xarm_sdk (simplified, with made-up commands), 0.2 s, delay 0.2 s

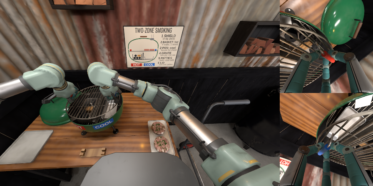R 549 167 252, 47 2 -88, -5 100 0, 12, tips 0 -15 148, 12 7 147, -11 7 147. L 534 419 251, 42 27 -87, -5 96 27, 5, tips 0 14 146, 7 -3 143, -7 -6 144. Base. Head 0 40. Camera 112 4 640, 76 0 -65, 0 -100 0
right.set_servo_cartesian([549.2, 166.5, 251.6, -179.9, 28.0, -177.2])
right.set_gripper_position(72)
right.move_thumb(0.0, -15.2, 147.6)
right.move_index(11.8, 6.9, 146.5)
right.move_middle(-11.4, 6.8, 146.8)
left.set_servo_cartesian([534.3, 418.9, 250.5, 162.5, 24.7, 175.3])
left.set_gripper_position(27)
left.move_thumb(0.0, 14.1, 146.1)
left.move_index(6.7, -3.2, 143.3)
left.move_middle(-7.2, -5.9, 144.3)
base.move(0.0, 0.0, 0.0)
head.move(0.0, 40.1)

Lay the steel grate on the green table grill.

right.set_servo_cartesian([548.8, 166.9, 245.9, -179.9, 28.0, -177.1])
right.set_gripper_position(48)
right.move_thumb(0.0, -8.7, 144.3)
right.move_index(11.5, 6.6, 146.0)
right.move_middle(-12.1, 6.9, 147.0)
left.set_servo_cartesian([535.4, 417.6, 244.6, 162.4, 24.7, 175.3])
left.set_gripper_position(0)
left.move_thumb(0.0, 8.4, 143.4)
left.move_index(5.6, -2.7, 142.6)
left.move_middle(-4.9, -2.5, 142.6)
